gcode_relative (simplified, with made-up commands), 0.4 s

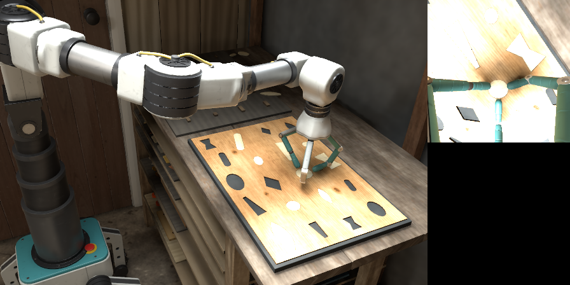R 626 -484 4, -1 4 -100, 31 -95 -4, 37, tips 0 -25 168, 22 13 168, -22 12 168. Base. Camera 32 -1200 716, 35 75 -56, 91 -42 0

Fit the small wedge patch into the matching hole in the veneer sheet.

G91 G1 X-2.9 Y60.1 Z21.5 A-0.4 B-0.6 C13.6 S21.6
M100 (thumb) 0.0 4.8 -1.7
M100 (index) -4.3 -3.3 -1.7
M100 (middle) 4.3 -2.2 -1.7
